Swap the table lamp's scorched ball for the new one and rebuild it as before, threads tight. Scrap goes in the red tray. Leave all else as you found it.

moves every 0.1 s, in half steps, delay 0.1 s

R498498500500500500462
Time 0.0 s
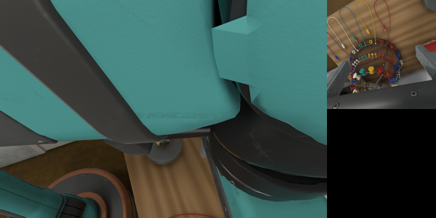C550 R517566265500600500488500599110

R495498509500502500500
R489500522500504500500
R479502548500510500500
R467504576500516500500
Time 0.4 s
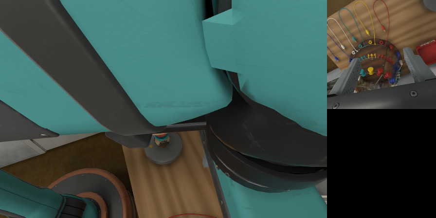C550 R515567270500600500491500600072

R458508601500522500500
R452508616500524498500
R449510623500526500500
R448510625502526500500
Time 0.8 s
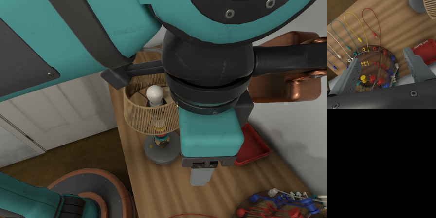C550 R509568287500600499503501600072

R448510627502528500500
R448510627502528500500
R448510625502528500500
R450510625502526500500
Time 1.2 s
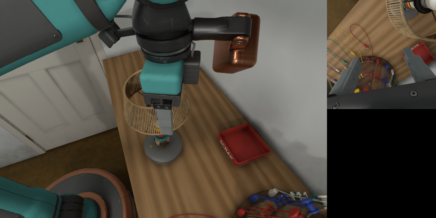C550 R500571308500600499520501598072

R451510622502526500500
R453508618502526500500
R458508599502522500500
R468506573502516500500
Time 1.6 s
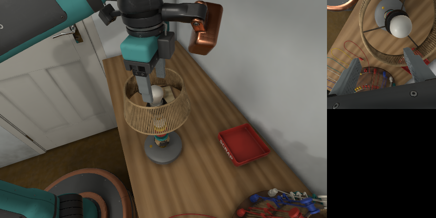C550 R491573330501600499535500594072

R480502543
R491500520500504502500
hold
R498498500
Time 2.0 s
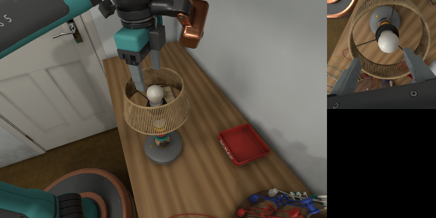C550 R490573334500600499538501593072

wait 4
R496496499
hold
hold
hold
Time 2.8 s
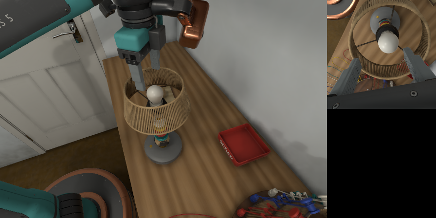C550 R490573334500600499538501593072

R498500498502500500490
R501508504
R504520512500498500500
R507544517500496500500
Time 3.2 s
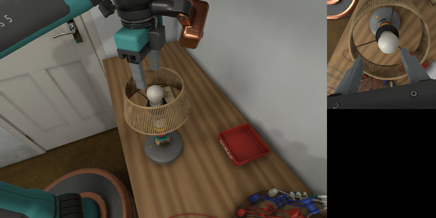C550 R490574334500600500538500593062

R507568519
R504586514502496498500
R499588506
R498574500
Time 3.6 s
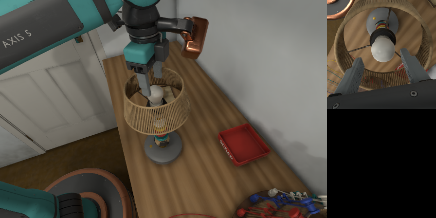C550 R491585337500600500536500593062

R498552498500500500500
R498528498
hold
hold
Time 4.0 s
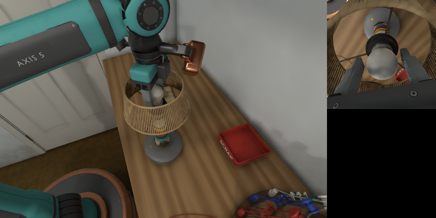C550 R491594337500600500535500594062

hold
R498498500
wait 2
R498498498500500500477
hold
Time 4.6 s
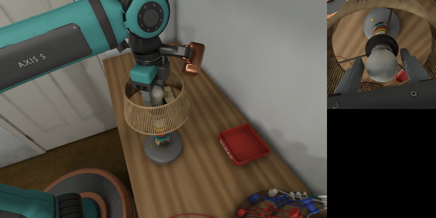C550 R491595337500600500535500593059

hold
hold
R498498498500492500500
R498498498500454500500
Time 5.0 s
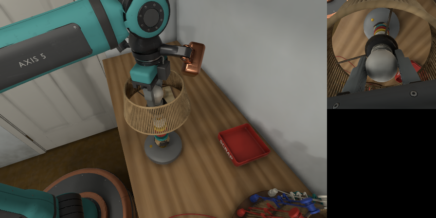C550 R491595337500600500533500594045

R498498498500410500500
R498498498502376500500
R498498498502364500500
R498498500502360500500
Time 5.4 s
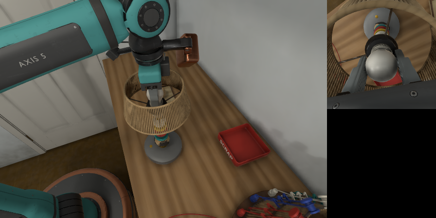C550 R491595337500600500474500597045

R498498500502360500500
R498498500502360500500
R498498500502360500500
R498498500500358500500
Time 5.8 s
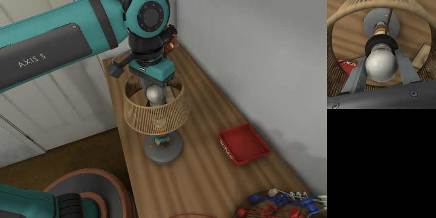C550 R491595337500600500407500536045

R498498500500358502500
R498498500500360502500
R496498501500360500500
R496498501500360500500
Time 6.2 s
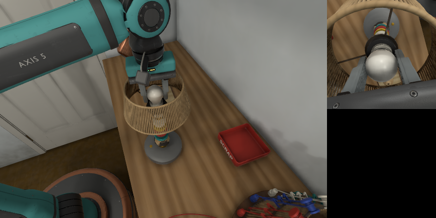C550 R491594337500600500406500465045

R496498501500360500500
R496498501500360502500
R496498501500360500500
R496498501500360500500
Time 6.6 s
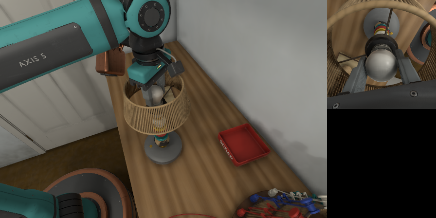C550 R492594337500600500463500407045

R496498499500368500500
R496498499500406500500
R496498499500450500500
hold
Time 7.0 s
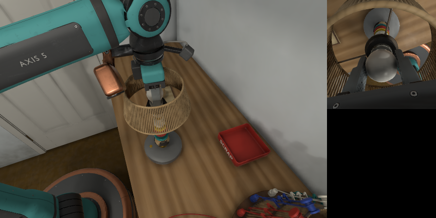C550 R491594337500600500523500403045

hold
hold
hold
R498498498500500500500
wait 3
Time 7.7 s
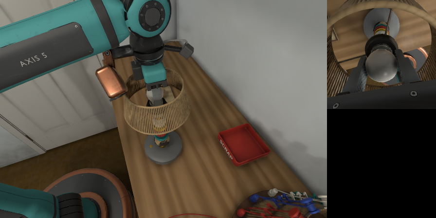C550 R492594337500600500526500403045

R498498498500500500500
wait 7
R498498498500500500512
hold
hold
hold
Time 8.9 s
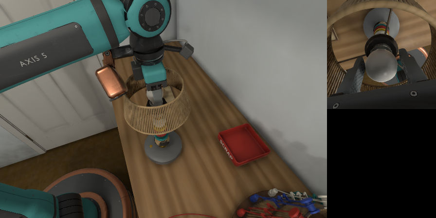C550 R492594337500600500526500403057

R498498500500504500500
R498498498500538500500
R496498499500578500500
R496498499500612500500
R496498499500628500500
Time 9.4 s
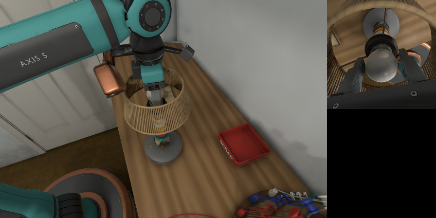C550 R491594337500600500499500400057

R498498498500636500500
R498498498500640500500
R498498500500642500500
R498498500500642500500
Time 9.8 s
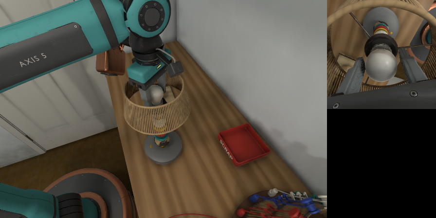C550 R491594337500600500427499431057

R498498500500642500500
R498498498500640500500
R498498498500640500500
R498496498500640498500
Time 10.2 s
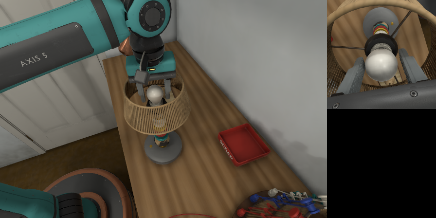C550 R491594337499600500402499518057

R498496498500642498500
R498498498500642498500
R498498498500642500500
R498498500500640500500
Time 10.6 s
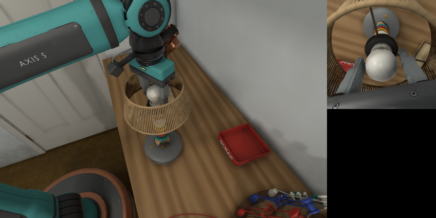C550 R491594337500600500448500586057

R498498500500640500500
R498498500500640498500
R498498498500642498500
R498498498500642500500
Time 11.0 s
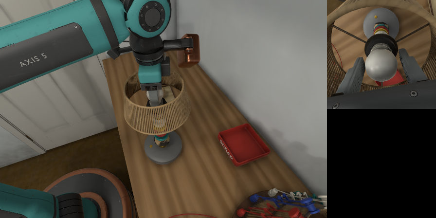C550 R491594337500600500529500596057

R498498498500642500500
R498498498498640500500
R498498498498640500500
R498498500498640500500
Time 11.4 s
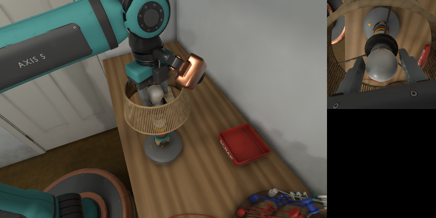C550 R491594337500600500590500543057

R498498500500642500500
R498498500500642500500
R498498498500642500500
R498498498500640500500
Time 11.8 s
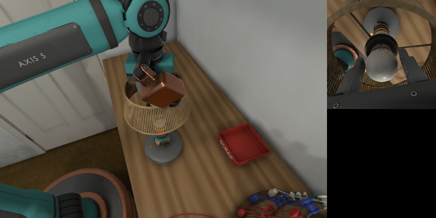C550 R491594337501600500592499461057

R498498498500612502500
R498498498500566502500
hold
R498498500500506500500
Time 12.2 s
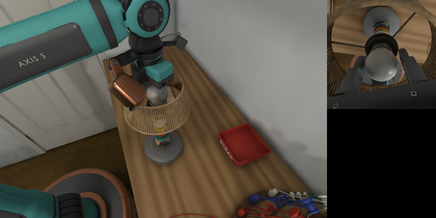C550 R491594337500600500563500422057

hold
hold
R498498498500500500483
hold
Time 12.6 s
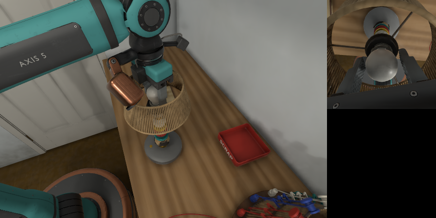C550 R491594337500600500562500422056

hold
hold
R498498498500490500500
R498498498500450500500
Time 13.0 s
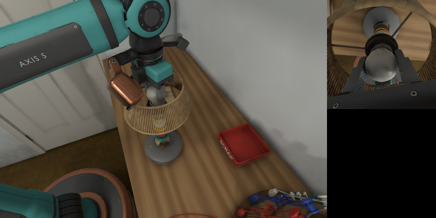C550 R491594337500600500563500422045

R498496498500404500500
R498496498500374500500
R498496498500362498500
R496496499500360498500
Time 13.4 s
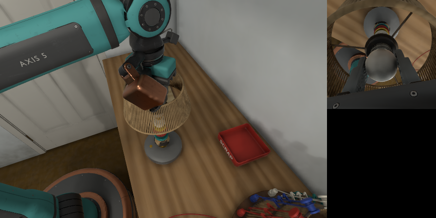C550 R491594337500600500597500475045

R498496498502360500500
R498496500502360500500
R498496500502360500500
R496496499502358500500
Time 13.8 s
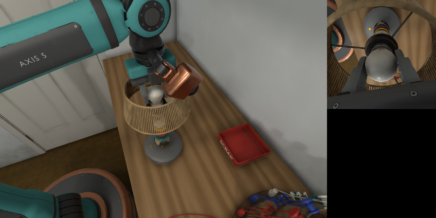C550 R491594337500600500583500555045

R496496499502358500500
R496496499502358500500
R498496498502360500500
R498496498502360500500
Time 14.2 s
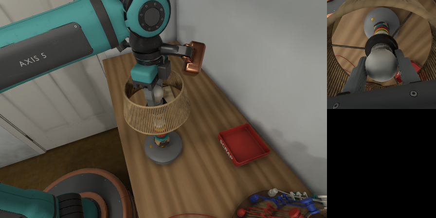C550 R491594337500600500514500599045

R496496499502360500500
R496496501502360500500
R496496501502360500500
R496496499502358500500
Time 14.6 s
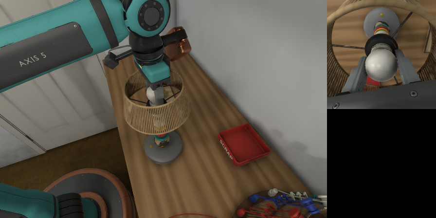C550 R491594337500600499436501577045

R496496499502358502500
R496496499502358502500
R498496498500360502500
R496496499500360502500
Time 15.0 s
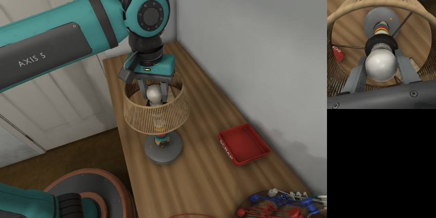C550 R491594337500600500400500494045

R496496499500360502500
R496496499500360502500
R496496499500358502500
R496496499500358502500
